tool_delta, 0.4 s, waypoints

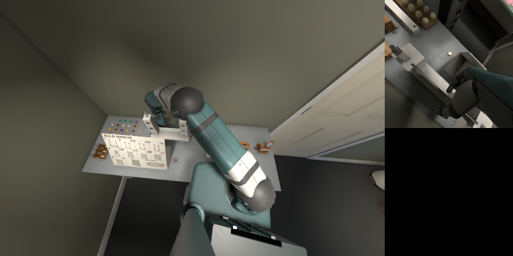R -190 751 478, 5 80 60, -6 60 -80, 20, tips 16 15 125, 19 58 110, 6 43 68. Base. Head 12 62. Camera 1028, 0 88 47, 100 0 0

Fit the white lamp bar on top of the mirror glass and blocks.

R501481467500500499497t500504499i500499500m500500500 B500500500
